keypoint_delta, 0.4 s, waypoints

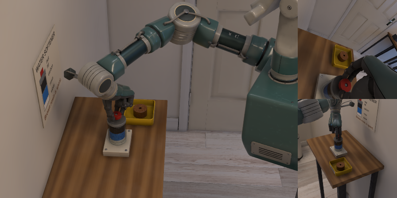R -101 858 1079, 1 100 0, 47 -1 88, 23, tips 14 27 124, 24 64 125, 6 66 125, -10 43 56, -22 42 51. Base. Camera 985, 0 60 80, 100 0 0

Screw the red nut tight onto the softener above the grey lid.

R500501500514501490485501511t500497500i501503500m500504500r500500500l500500500 B500500500
